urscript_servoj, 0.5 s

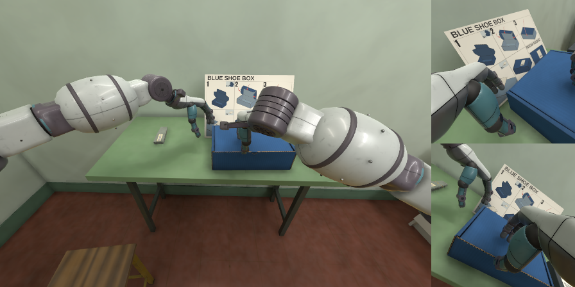R joints 100 41 -60 124 34 -93 65, 737 -77 905, 21 0 -98, 98 3 21, 47, tips 21 24 153, 30 92 154, 6 92 154. L joints 118 42 -82 88 90 -47 22, 880 74 882, -10 -35 -93, -88 46 -8, 84, tips 21 -5 153, 30 -109 155, 6 -110 155. Torso joints 290. Base. Head 2 37. Camera 262 4 1253, 80 3 -60, 3 -100 0
servoj([1.7481, 0.7101, -1.0504, 2.1708, 0.5882, -1.6245, 1.1317]) # right
rq_move(154) # right
set_thumb([0.021, 0.024, 0.153]) # right
set_index([0.030, 0.092, 0.154]) # right
set_middle([0.006, 0.092, 0.154]) # right
servoj([2.0615, 0.7409, -1.4246, 1.5388, 1.5631, -0.8285, 0.3843]) # left
rq_move(75) # left
set_thumb([0.021, -0.005, 0.153]) # left
set_index([0.030, -0.109, 0.155]) # left
set_middle([0.006, -0.110, 0.155]) # left
set_torso([0.290])
set_base([0.000, 0.000, 0.0000])
set_head([0.0349, 0.6448])

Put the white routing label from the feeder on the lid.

servoj([1.6722, 0.9760, -0.9837, 2.3059, 0.5250, -1.4421, 1.1264]) # right
rq_move(191) # right
set_thumb([0.021, 0.032, 0.153]) # right
set_index([0.030, 0.082, 0.154]) # right
set_middle([0.006, 0.085, 0.154]) # right
servoj([2.1274, 0.7071, -1.4454, 1.5339, 1.5728, -0.8947, 0.2603]) # left
rq_move(154) # left
set_thumb([0.021, -0.024, 0.153]) # left
set_index([0.030, -0.087, 0.155]) # left
set_middle([0.006, -0.088, 0.155]) # left
